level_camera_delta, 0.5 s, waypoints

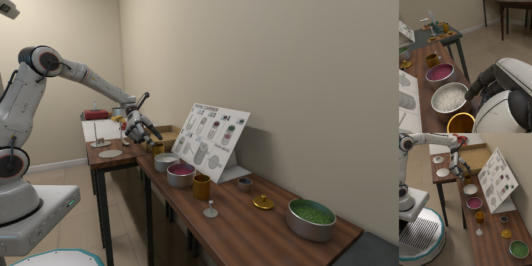R -205 263 893, 71 70 -9, -13 0 -99, 57, tips 22 13 177, 22 120 178, 9 62 105, -15 57 94, -31 56 85. Camera 1145, 1 24 97, 100 -3 0

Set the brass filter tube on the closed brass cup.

R503521501500500500492t500505500i500495500m500501499r500500500l500500500
